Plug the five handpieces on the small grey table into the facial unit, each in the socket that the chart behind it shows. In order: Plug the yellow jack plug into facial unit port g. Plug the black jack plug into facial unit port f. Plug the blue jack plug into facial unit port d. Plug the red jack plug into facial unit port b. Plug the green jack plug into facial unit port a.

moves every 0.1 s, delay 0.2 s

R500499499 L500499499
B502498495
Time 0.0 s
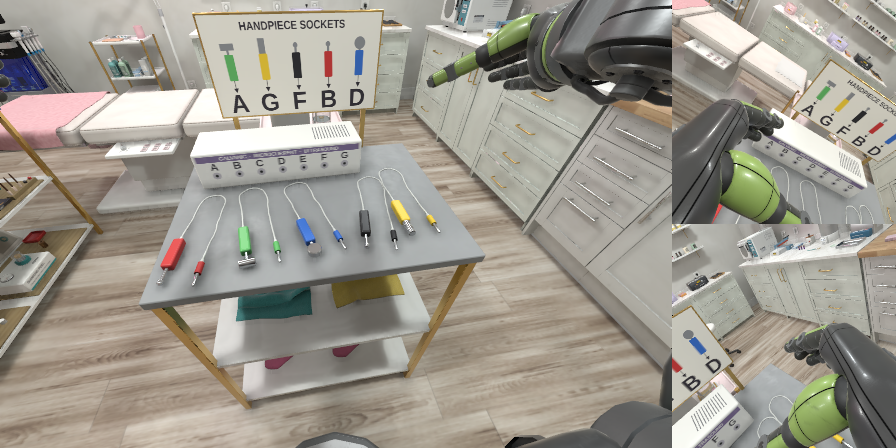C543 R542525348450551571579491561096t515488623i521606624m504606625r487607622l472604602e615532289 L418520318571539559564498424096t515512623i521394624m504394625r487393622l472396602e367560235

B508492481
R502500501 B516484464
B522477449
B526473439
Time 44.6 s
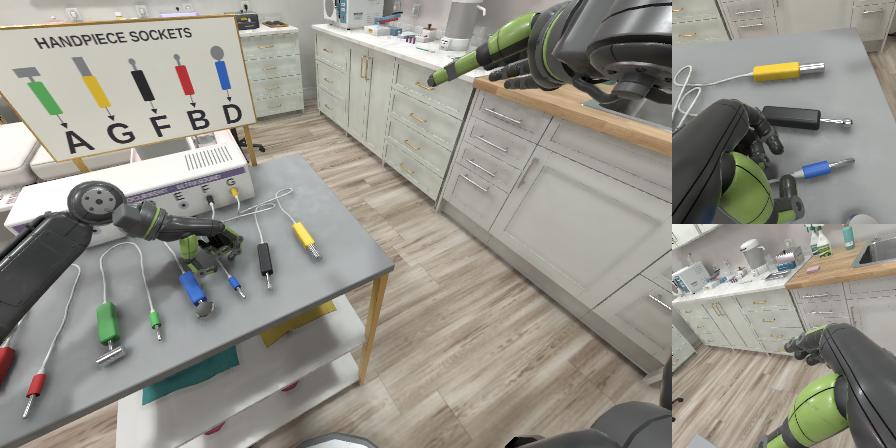C544 R542525348450551571579491561096t515488623i521606624m504606625r487607622l472604602e615532289 L445609330532589468429500429012t517472607i517434608m507457574r490459566l479461560e384585263

L500499499500500500500
hold
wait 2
L500499500
hold
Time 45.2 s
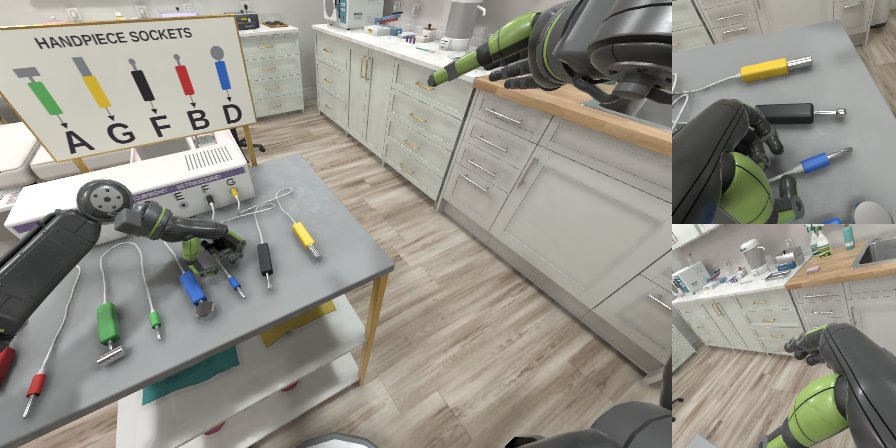C543 R542525348450551571579491561096t515488623i521606624m504606625r487607622l472604602e615532289 L445610330528590468424500434012t517472607i517434608m507457574r490459566l479461560e385585264

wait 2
L504501494
L509503489500501500500
L509505487
L507507489500501500500e497501494
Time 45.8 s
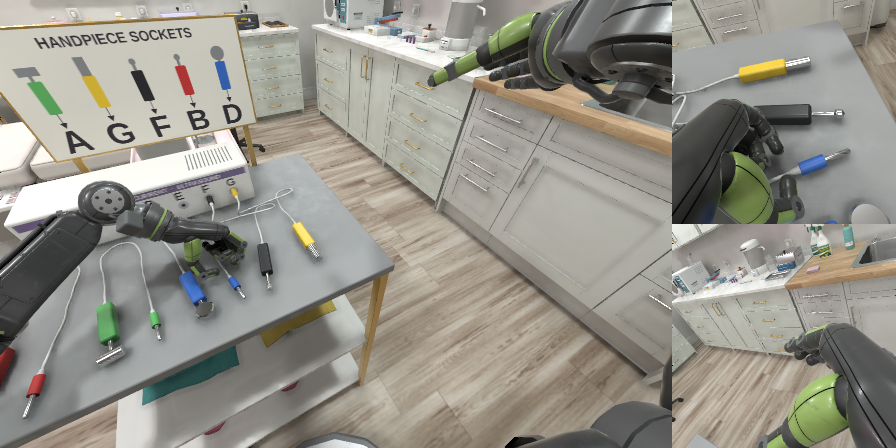C544 R542525348450551571579491561096t515488623i521606624m504606625r487607622l472604602e615532289 L446611329528591468424500435012t517472607i517434608m507457574r490459566l479461560e385586264

L504509494
L502510498
L500510499
L500506499
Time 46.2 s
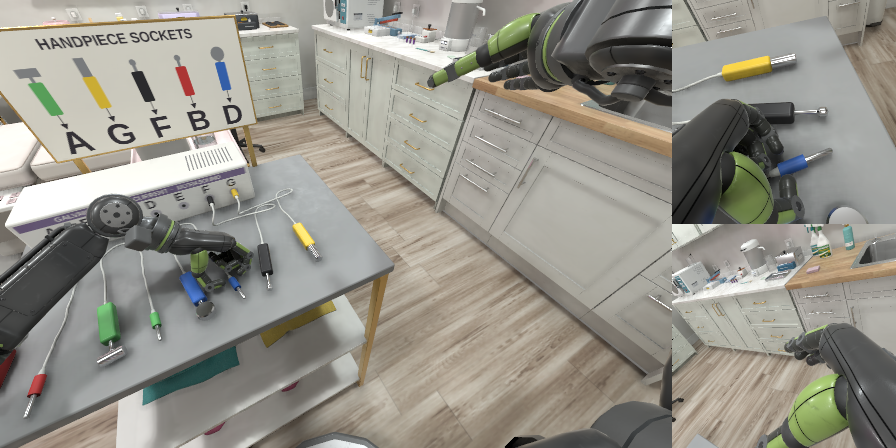C543 R542525348450551571579491561096t515488623i521606624m504606625r487607622l472604602e615532289 L449615326527591468424500436012t517472607i517434608m507457574r490459566l479461560e384587262

L500503499
hold
Li500501500
hold
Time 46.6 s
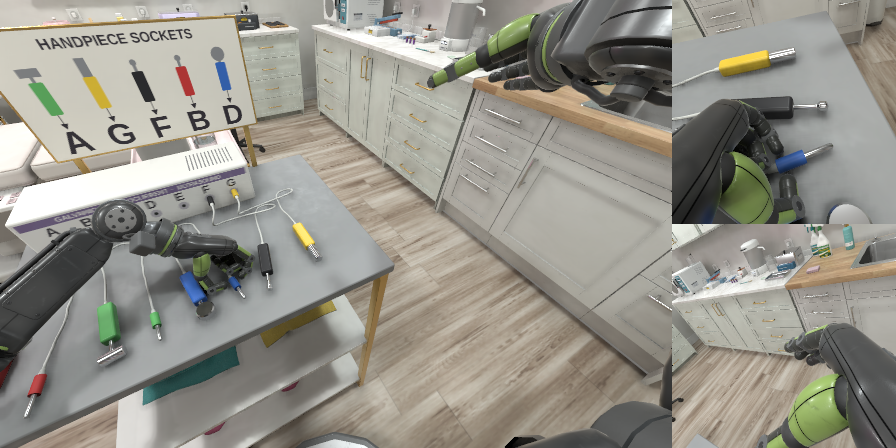C543 R542525348450551571579491561096t515488623i521606624m504606625r487607622l472604602e615532289 L449617326528591468424500436012t518472606i517434607m507457574r490459566l479461560e385588262

Lt500495500i501505500
hold
Li500504500
Li500504501
Li500504501
Li500504501
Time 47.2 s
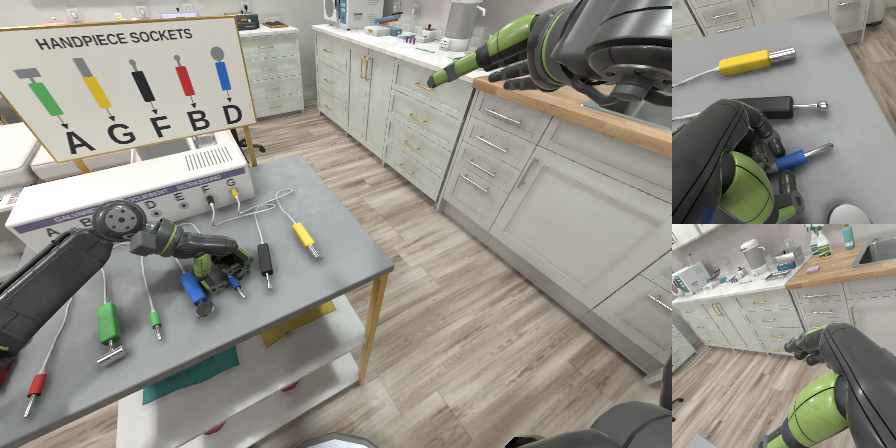C543 R542525348450551571579491561096t515488623i521606624m504606625r487607622l472604602e615532289 L449617326528591468424500436005t518468606i518439607m507457574r490459566l479461560e385588262

Li500501500
Lt500497498i501503498m500500498r500500497l500500498
Lt500494497i501505497m500500497
Lm500500497r500500497l501500497
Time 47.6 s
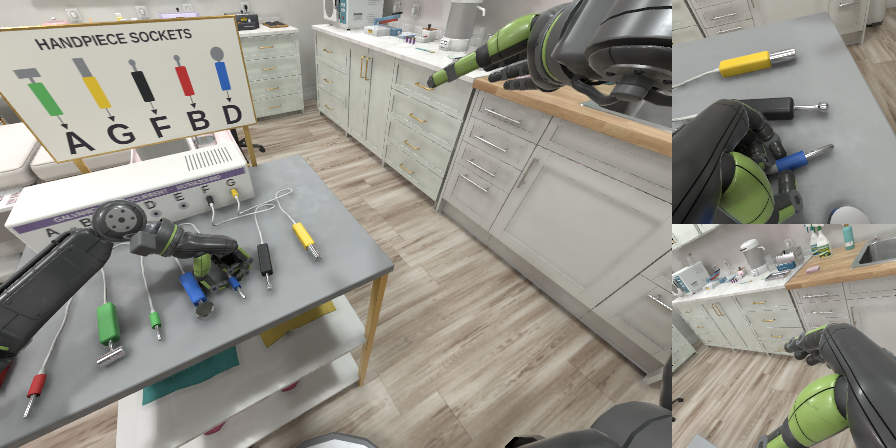C543 R542525348450551571579491561096t515488623i521606624m504606625r487607622l472604602e615532289 L449617326528591468424501435004t518468606i518442608m507457574r490459566l479461560e385588261

L500500498t500493498i501507498m500500497r500500497
L499496498m500500497r500500497l501499497
L499490498m500500497r500500497
L499483499499496499500t501494497i501506497m500500497r500500497l500500498
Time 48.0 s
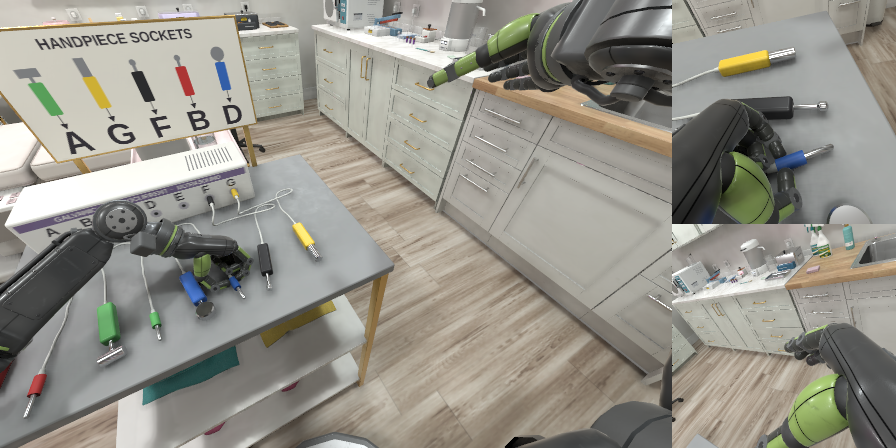C543 R542525348450551571579491561096t515488623i521606624m504606625r487607622l472604602e615532289 L449617326528591468424500436002t518466605i519442607m507456570r490460562l479461557e385588261

L497479500497491498500t500497498i500504498m500500497l500500498
L493478501494480496500t500498499i500503499m500500497r500499498
L489478502491470493500m500499498l500499499
L486481501489465492500
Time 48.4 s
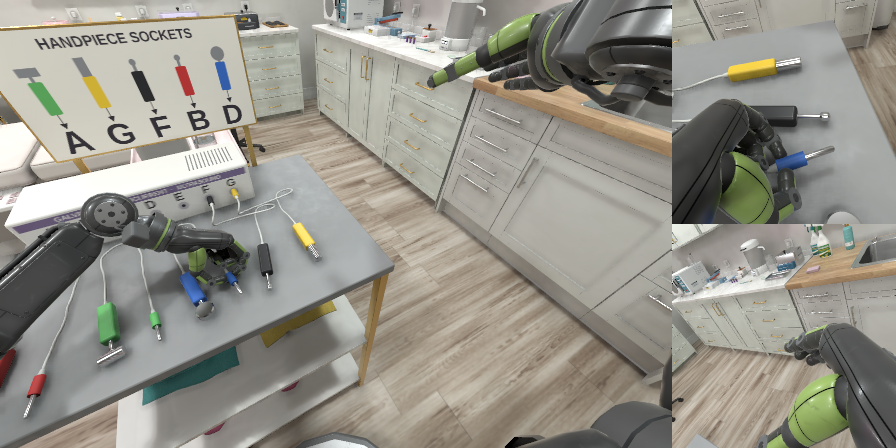C544 R542525348450551571579491561096t515488623i521606624m504606625r487607622l472604602e615532289 L449611326531589467428500431002t518466606i518442608m507456566r490460559l479461554e383586261

L484484502489465492500i501504498r499499499l500499499
L482487504489465492500t501497499
L480489505489466492500
L479491506489466492500
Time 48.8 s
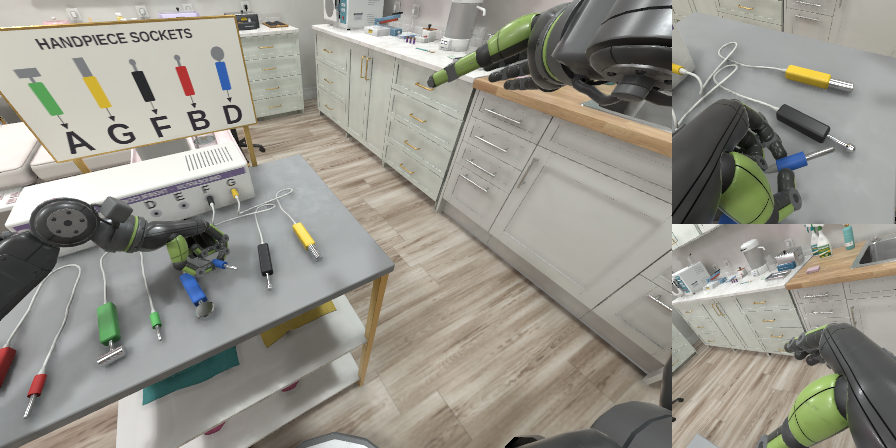C543 R542525348450551571578491561096t515488623i521606624m504606625r487607622l472604602e615532289 L444603327554580475468492405003t518466606i518442608m507455564r490459558l479460553e377583251

L477493507489465492500
L476496507489465492500
L476497508489466493500t500496498i501505497r500499500e494490491
L476499509489466493500t500495498m500500499r500499499l500499499
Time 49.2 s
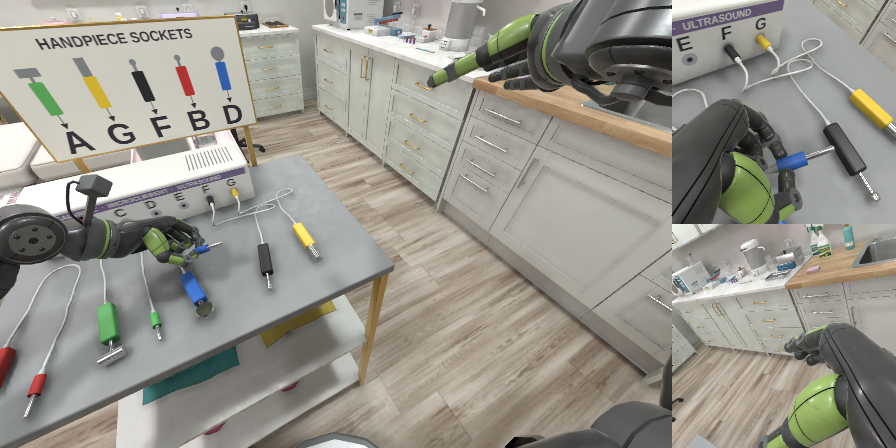C543 R542525348450551571579491561096t515488623i521606624m504606625r487607622l472604602e615532289 L435599331571570496517477404003t518466606i519442608m507455564r490458557l479459552e373579243

L476500510489465492500t500496498
L477503510489465492500t501495498
L477504511489465493500t501494498i501506497
L478505512489465493500t501494497
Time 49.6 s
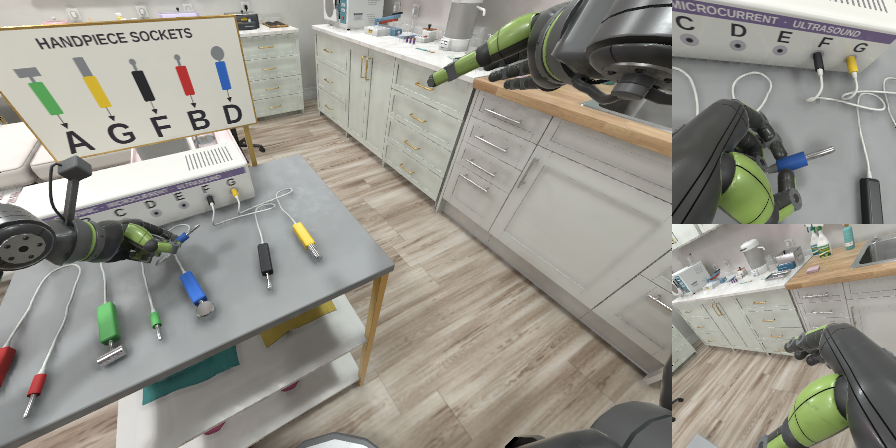C543 R542525348450551571579491561096t515488623i521606624m504606625r487607622l472604602e615532289 L425598337574564523558458430003t518466606i519442608m507455564r490457557l478458551e371576241

L480506513489465492500t501493497i501507496r500499499
L482507514489465492500m500499499
L483508514489465492500t501492497i501508496
L486508513489467493500
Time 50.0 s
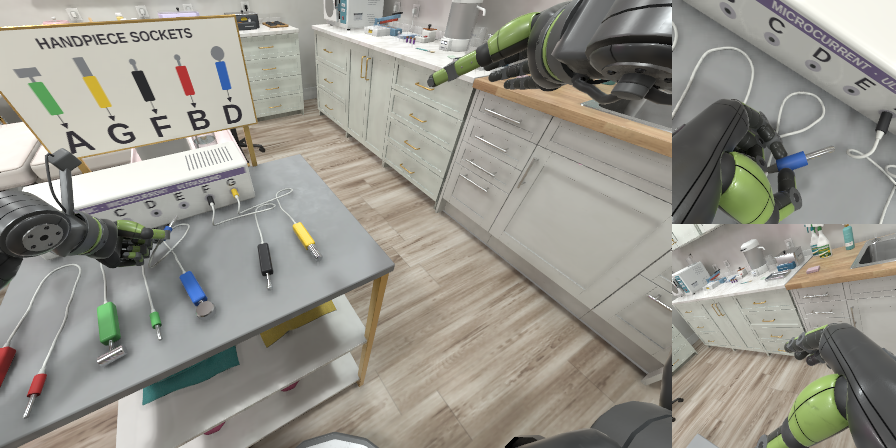C543 R542525348451551571579491561096t515488623i521606624m504606625r487607622l472604602e615532289 L415601343562562549578442475002t518466606i519442608m507455563r490457556l478458551e373578247

L489508512490470494500e514500527
L493506509493477496500t500494497i501507496
L496503506496485497500t500496499i501505498
L498501503498492498500t501497499i501504498m500501501r500501501
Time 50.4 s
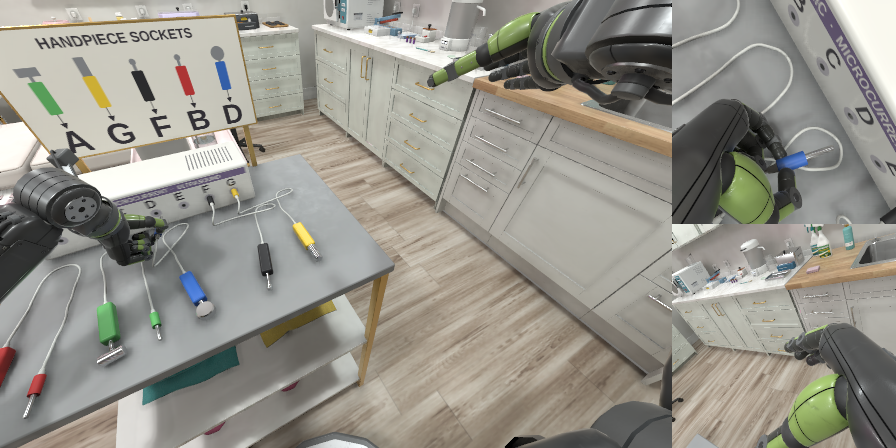C543 R542525348451551571579491561096t515488623i521606624m504606625r487607622l472604602e615532289 L407605350540566564571434523002t518466606i518442608m507454563r490457556l478458551e379579258

Lt501497499m500501502l501500501
L500499499
Lt500496498r500500501l500501501
hold
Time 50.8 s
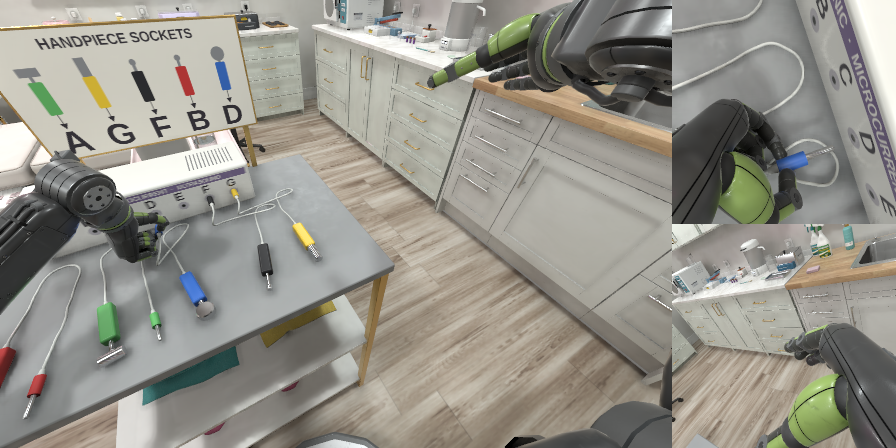C543 R542525348450551571579491561096t515488623i521606624m504606625r487607622l472604602e615532289 L406606352533567566565433536003t519466607i519442608m507455564r490458557l478458551e381579262

L497500502501500501500
L494501506502501502500
L494500507502501501500
L495499507
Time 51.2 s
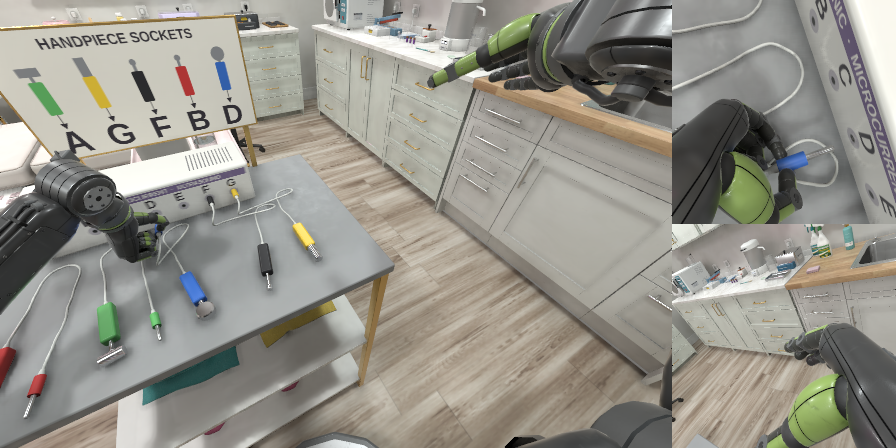C543 R542525348450551571579491561096t515488623i521606624m504606625r487607622l472604602e615532289 L405606352532567567565433536003t518466606i519442608m507455564r490458558l478459552e381579262

L496499507
L497499506
L496499507
L495499507
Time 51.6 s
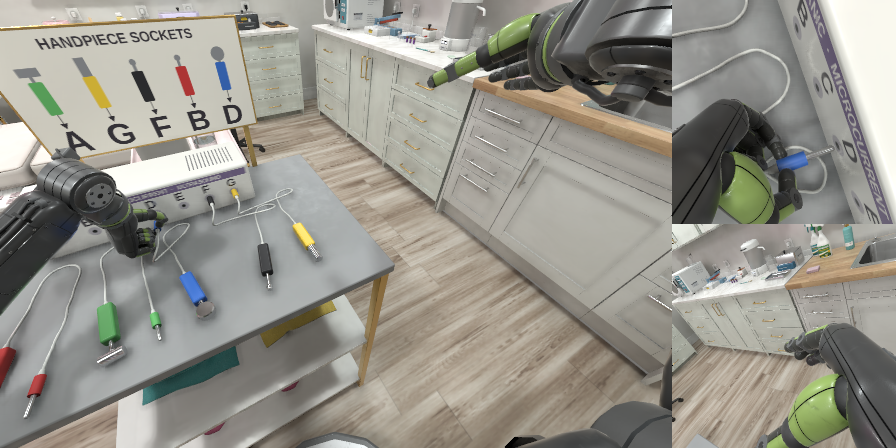C543 R542525348450551571579491561096t515488623i521606624m504606625r487607622l472604602e615532289 L403607356532566568566433534003t518466606i519442608m507455564r490458558l478459552e382579264

L497499504
hold
hold
Lt501495498i501505498
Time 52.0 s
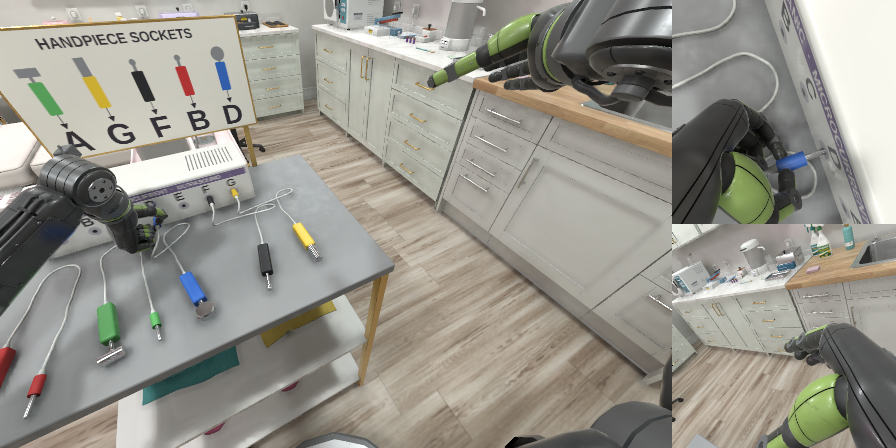C543 R542525348450551571579491561096t515488623i521606624m504606625r487607622l472604602e615532289 L401607359532566568566433534003t518466606i519442608m507455564r490458558l478459552e383579265

hold
L500498500t501491496i501508496m500500501
L499498502t502486493i502513492
L498498504t502482490i503516489m500500499r500500499
L496498507t503481489i503518488l501499499
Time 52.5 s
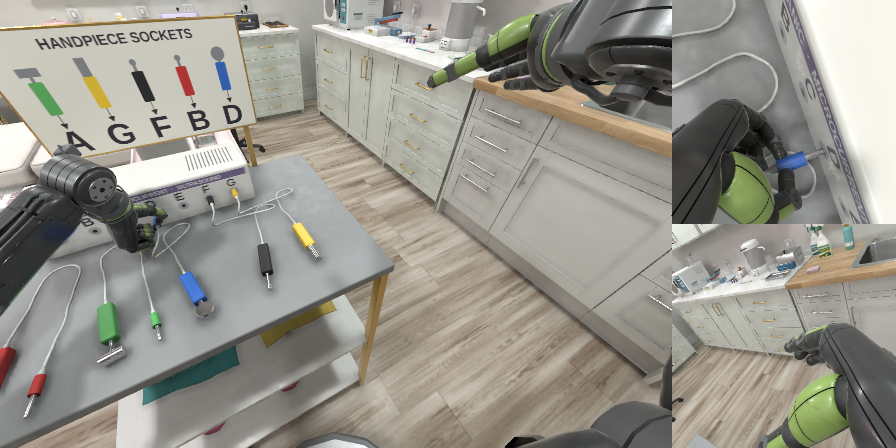C543 R542525348450551571579491561096t515488623i521606624m504606625r487607622l472604602e615532289 L401607359532566568566433534002t518466606i519443608m507455565r490458558l478459552e383579266

L495497509t503480488i503520486
L495498509t504479487i504521485m500500499r500499499l500499499
L494498510
L493499511
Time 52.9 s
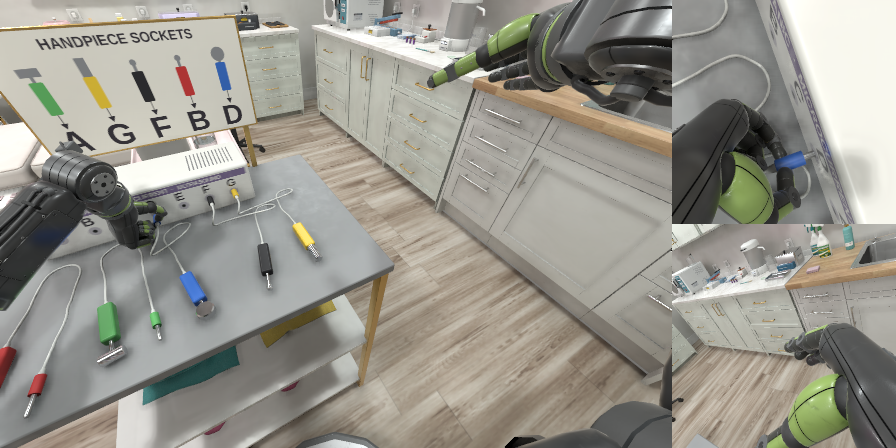C543 R542525348450551571579491561096t515488623i521606624m504606625r487607622l472604602e615532289 L400607362532567567566433534001t517465605i518442608m507455564r490458557l479458551e384579268

L493499511
L494499509
L495499507t503479487i505521486
hold
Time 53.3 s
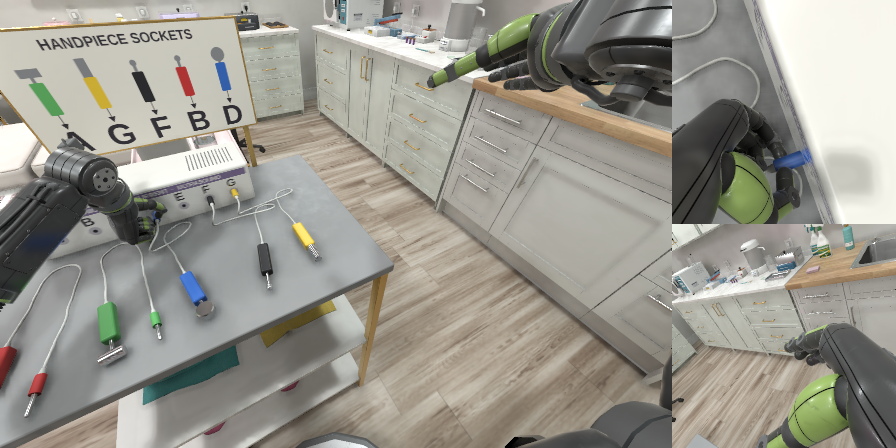C543 R542525348450550571579491561096t515488623i521606624m504606625r487607622l472604602e615532289 L399607364533566567566433534001t517464605i518442608m507455563r490457556l478458551e386578270

hold
L496499504
L498499501
L499499498
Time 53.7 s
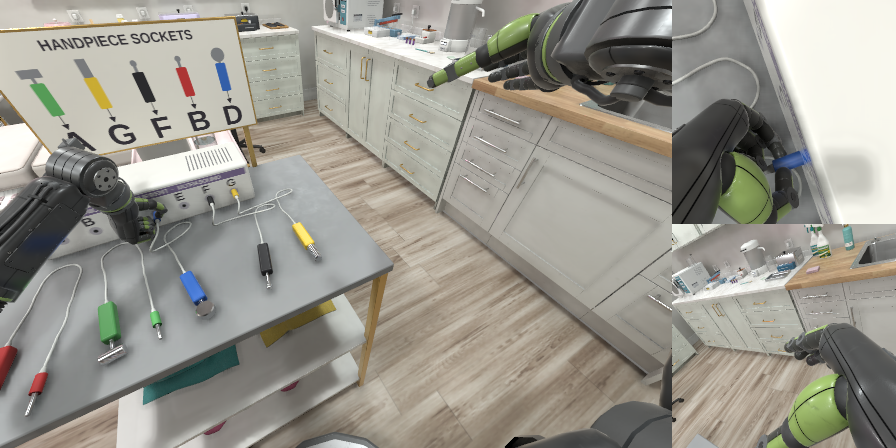C543 R542525348450550571579491561096t515488623i521606624m504606625r487607622l472604602e615532290 L399607365532566568566433535000t516464605i518442608m507455563r490457556l478458551e386578271

L501499497
L501499497
hold
Lt502483489i504518488m500499499r499500499
